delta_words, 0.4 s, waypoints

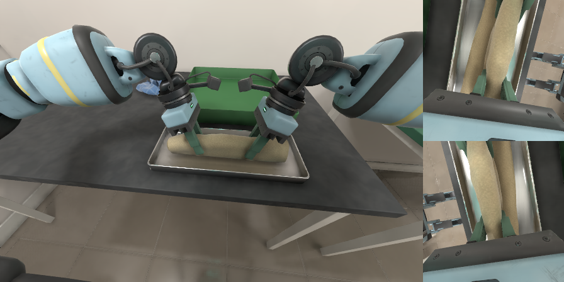R 97 273 235, -35 93 -14, 10 18 98, 27. L -30 273 249, 33 92 -20, -10 -17 -98, 27. Base. Head 6 46. Camera 312, 0 72 70, 100 0 0

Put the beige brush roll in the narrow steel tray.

R right 1 up 1 away 16 tipnear 15 tipleft 2 close 4 L right 2 up 1 away 16 tipnear 15 tipleft 1 close 4
